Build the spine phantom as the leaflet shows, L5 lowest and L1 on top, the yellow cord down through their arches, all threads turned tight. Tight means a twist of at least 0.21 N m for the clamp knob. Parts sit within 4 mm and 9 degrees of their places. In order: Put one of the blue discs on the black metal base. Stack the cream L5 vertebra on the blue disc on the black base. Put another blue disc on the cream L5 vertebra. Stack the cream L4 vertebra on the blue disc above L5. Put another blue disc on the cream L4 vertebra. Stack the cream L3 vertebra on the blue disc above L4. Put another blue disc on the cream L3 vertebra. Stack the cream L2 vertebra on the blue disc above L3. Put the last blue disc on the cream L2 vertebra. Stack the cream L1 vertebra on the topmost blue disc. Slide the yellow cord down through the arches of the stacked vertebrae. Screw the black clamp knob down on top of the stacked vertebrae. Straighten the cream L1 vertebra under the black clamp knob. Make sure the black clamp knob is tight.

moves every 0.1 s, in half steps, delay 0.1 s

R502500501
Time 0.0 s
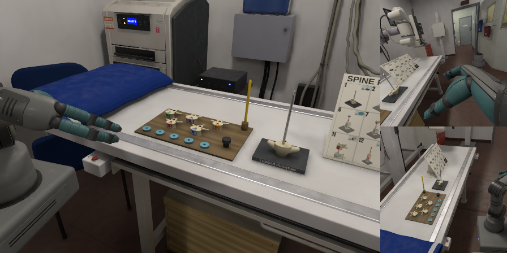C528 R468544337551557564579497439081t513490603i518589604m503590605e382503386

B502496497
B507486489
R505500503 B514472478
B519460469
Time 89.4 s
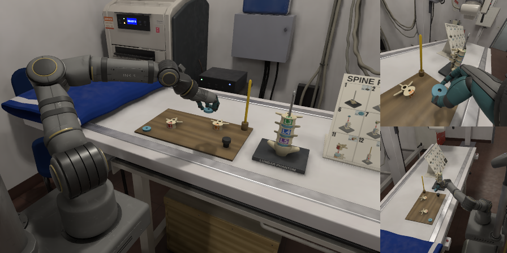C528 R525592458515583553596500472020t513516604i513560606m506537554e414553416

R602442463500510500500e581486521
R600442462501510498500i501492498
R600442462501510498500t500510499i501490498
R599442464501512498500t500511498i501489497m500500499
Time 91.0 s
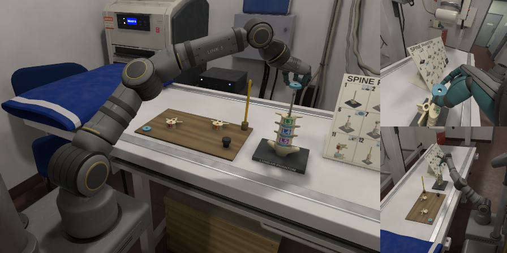C528 R584563436527583549588500452019t513517605i513560605m506537552e475553414

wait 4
R497500501
hold
hold
hold
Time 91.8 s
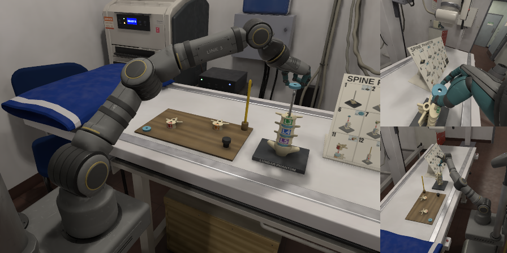C528 R584563436527583549588500452019t513517605i513560605m506537552e474553414

R503504499
R504512498
R503518499
R502520501
R500528500
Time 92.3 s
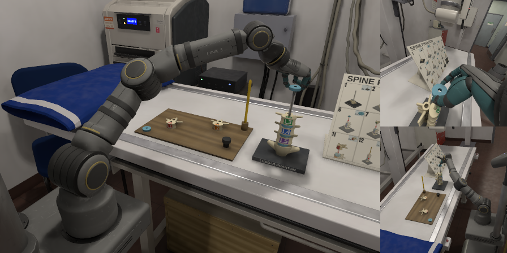C528 R584565436527583549588500452019t513517605i513560605m506537552e474553414

R500542500
R500566500
R500582500e484516525
R500580500
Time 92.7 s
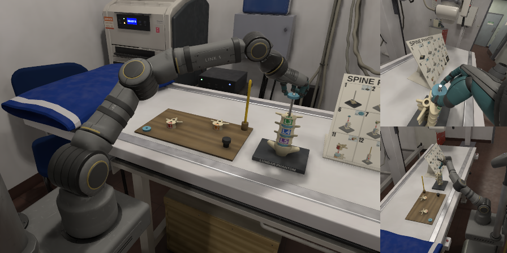C528 R584573436527583549588500452019t513517605i513560605m506537552e471554417

R500564500
R501542498
R500524500
hold
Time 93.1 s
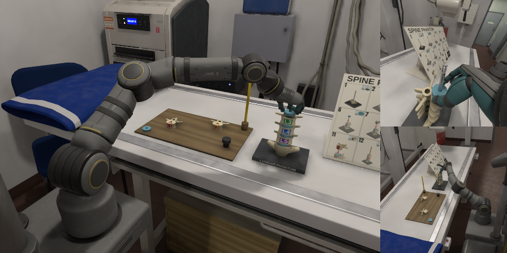C528 R584586436527583549588500452019t513517605i513560605m506537552e469556420

R500502500
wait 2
Rt501507499i501492499
Rt499500500i500500501
Rt500499500i500501500
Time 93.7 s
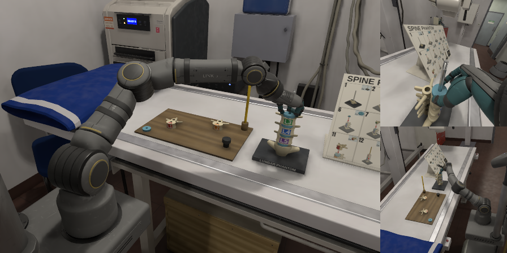C528 R584587436527583549588500452019t513517605i513560606m506537552e469557420

Rt500499500i500501500
Rt500498500i500502499
Rt500497500i500503500
Rt500492500i500509500m500499504
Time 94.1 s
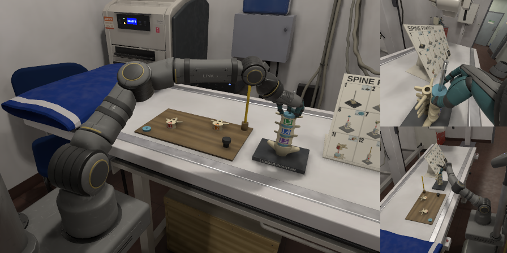C528 R584587436527583549588500452022t513515605i513562606m506537552e469557420

Rt500488500i500513500m500499506
Rt500491500m500499506
Rm500500505
Rm500500504
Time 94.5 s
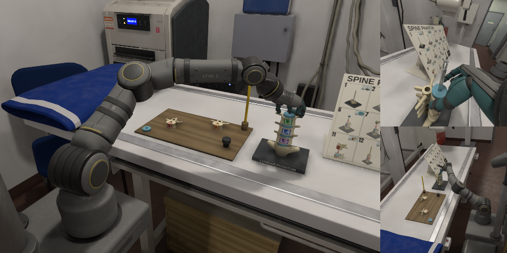C528 R584587436527583549588500452038t513505605i513574606m506536558e469557420

hold
R497498493
R492496486
R482490469
